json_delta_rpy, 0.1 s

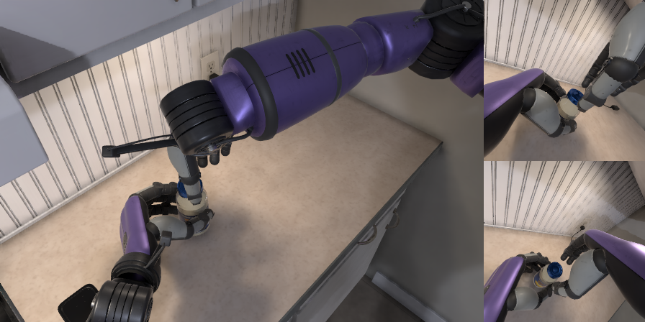R 824 -8 196, 1 -1 -100, 76 -65 1, 79, tips 25 29 217, 37 135 220, 7 134 220, -22 134 213, -48 139 192. L 840 1 90, 3 -90 -44, -100 -3 0, 68, tips 26 -32 218, 37 -124 219, 7 -126 219, -21 -121 212, -48 -124 191. Camera 345 339 851, 48 -50 -72, -72 -70 1

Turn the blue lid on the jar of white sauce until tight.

{"right": {"position": {"x": -15.4, "y": -7.8, "z": 5.9}, "rotation": {"roll": 0.2, "pitch": 0.2, "yaw": 2.9}, "grip": 0.48, "thumb": {"thumb_x": 0.5, "thumb_y": 1.6, "thumb_z": 0.1}}, "left": {"position": {"x": 0.2, "y": 0.1, "z": 4.9}, "grip": 0.32}}
